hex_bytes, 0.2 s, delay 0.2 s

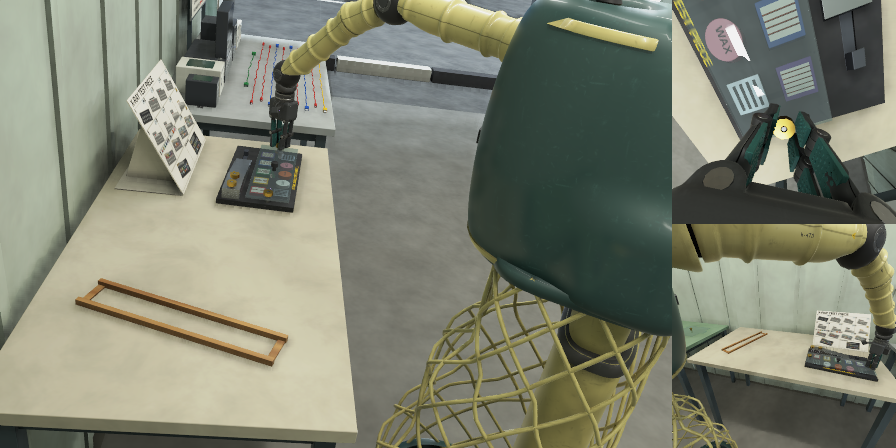R -83 776 1929, 0 100 0, -81 0 58, 23. Base. Camera 835, 6 48 87, 99 -13 0

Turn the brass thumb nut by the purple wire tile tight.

800800800800800800A95800800800
